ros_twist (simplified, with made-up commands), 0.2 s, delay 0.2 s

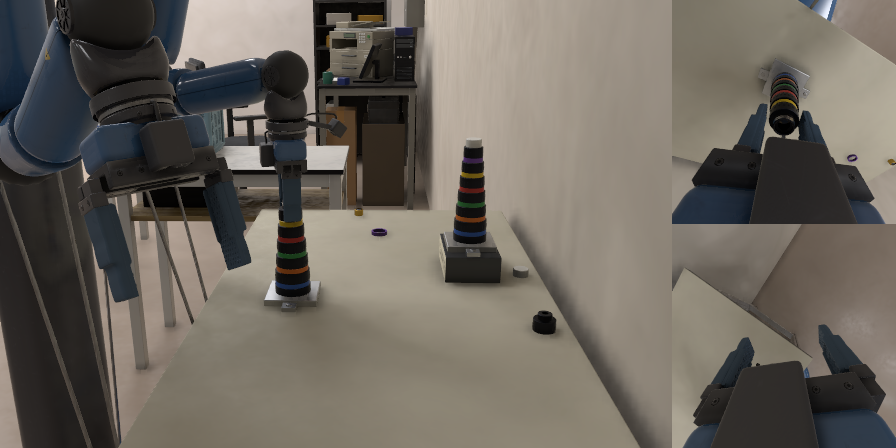R 395 -398 277, 36 -21 -91, -50 -87 0, 94. L 254 169 159, 0 0 -100, -49 87 0, 47. Base. Camera 689 -862 480, -31 90 -30, 95 32 -1

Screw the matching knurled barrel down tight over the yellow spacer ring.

right_twist: {linear: {x: 0.000, y: 0.000, z: 0.000}, angular: {x: 0.00, y: 0.00, z: 0.00}}
right_gripper: {position: 0.094}
left_twist: {linear: {x: 0.000, y: 0.000, z: 0.000}, angular: {x: 0.00, y: 0.00, z: 2.08}}
left_gripper: {position: 0.047}
cmd_vel: {linear: {x: 0.000, y: 0.000}, angular: {z: 0.00}}
